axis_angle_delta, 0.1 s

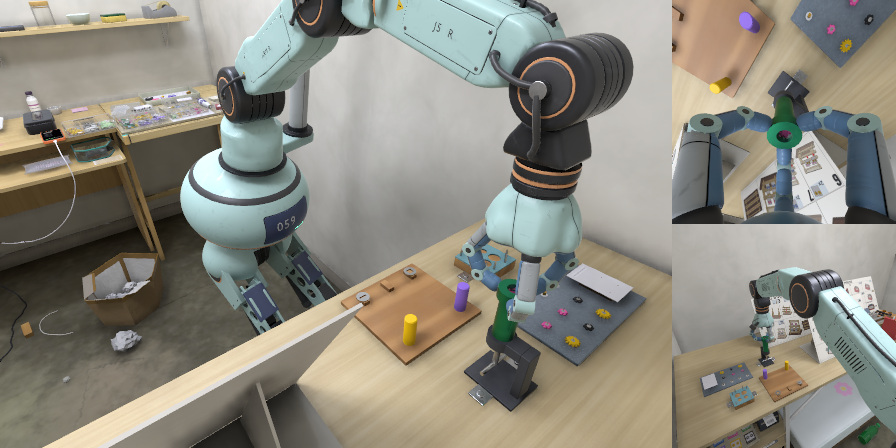R 612 -164 142, 0 -1 -100, 99 -14 1, 31, tips 0 -23 132, 21 12 132, -20 12 132. Base. Camera 683 -564 478, -55 64 -53, 77 64 -4

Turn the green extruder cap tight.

position: 0.0 0.0 0.1; rotation: 0.00 0.00 -1.00 26.5; gripper: 1.6; thumb: 0.0 1.1 -0.7; index: -1.7 -1.0 -1.2; middle: 1.7 -1.0 -1.2
base: 0.0 0.0 0.0
